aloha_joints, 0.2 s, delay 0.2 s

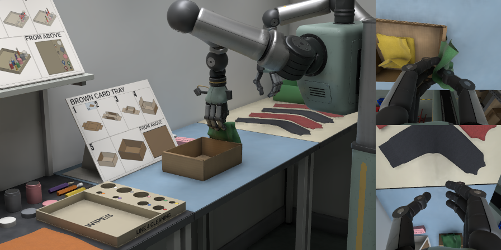R joints 120 35 -122 100 -73 22 -42, 550 -223 165, 0 0 -100, -98 -22 -1, 30, tips 0 -24 145, 23 23 147, 0 23 146, -23 23 147. L joints 126 49 -125 134 -66 12 -89, 398 217 128, 0 -6 -100, 18 -98 6, 1, tips 0 6 143, 23 -5 145, 0 -12 147, -23 -4 145. Torso joints 684. Base. Camera -1010 1658 646, 71 -65 -25, -68 -74 -1
[2.192, 0.857, -2.184, 2.338, -1.156, 0.203, -1.550, 0.00, 0.000, 0.006, 0.143, 0.023, -0.005, 0.145, 0.000, -0.012, 0.147, -0.023, -0.004, 0.145, 2.099, 0.618, -2.121, 1.739, -1.269, 0.376, -0.729, 0.24, 0.000, -0.024, 0.145, 0.023, 0.023, 0.147, 0.000, 0.023, 0.146, -0.023, 0.023, 0.147, 0.684, 0.000, 0.000, 0.000]

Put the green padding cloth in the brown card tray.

[2.172, 1.003, -2.217, 2.348, -1.153, 0.153, -1.677, 0.00, 0.000, 0.001, 0.141, 0.023, -0.005, 0.145, 0.000, -0.004, 0.144, -0.023, -0.004, 0.144, 2.099, 0.617, -2.121, 1.738, -1.269, 0.375, -0.729, 0.24, 0.000, -0.024, 0.145, 0.023, 0.023, 0.146, 0.000, 0.022, 0.146, -0.023, 0.022, 0.147, 0.685, 0.000, 0.000, 0.000]
